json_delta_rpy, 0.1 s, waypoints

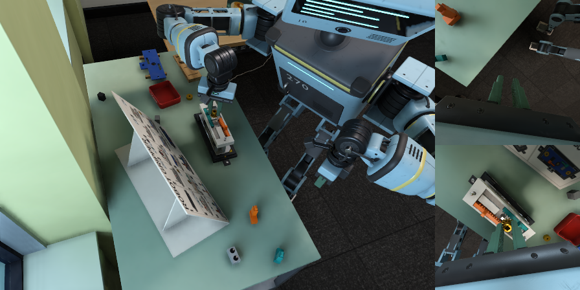R 407 -181 128, -1 -1 -100, 50 -86 0, 17. L 376 220 128, 0 0 -100, -100 -5 0, 19. Base. Camera 942 231 874, -48 -34 -81, -67 74 9

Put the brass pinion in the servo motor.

{"right": {"position": {"x": -5.1, "y": 11.6, "z": -8.0}, "rotation": {"roll": 0.1, "pitch": -0.2, "yaw": 2.0}, "grip": 0.08}, "left": {"position": {"x": -0.2, "y": 0.2, "z": -0.1}, "rotation": {"roll": -0.2, "pitch": 0.4, "yaw": -0.4}}}
